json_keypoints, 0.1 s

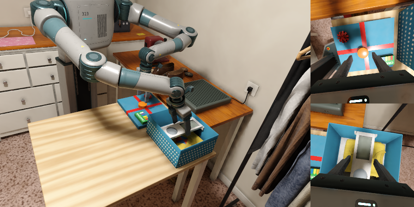R 768 63 101, 8 33 -94, 97 -24 0, 92. L 446 105 91, 0 0 -100, 97 -23 1, 78. Base. Camera 1178 -658 765, -53 64 -56, 71 69 12
{"right": {"points": [758.5, 23.2, 213.7, 713.8, 76.2, 100.7, 823.1, 49.6, 101.0]}, "left": {"points": [445.0, 105.4, 210.9, 493.0, 93.5, 91.2, 398.1, 116.2, 90.6]}, "base": [0.0, 0.0, 0.000]}

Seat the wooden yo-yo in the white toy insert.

{"right": {"points": [758.9, 23.1, 217.5, 714.2, 76.1, 104.5, 823.5, 49.5, 104.7]}, "left": {"points": [445.0, 105.3, 211.0, 493.1, 93.5, 91.2, 398.2, 116.3, 90.7]}, "base": [-0.1, 0.0, 0.001]}
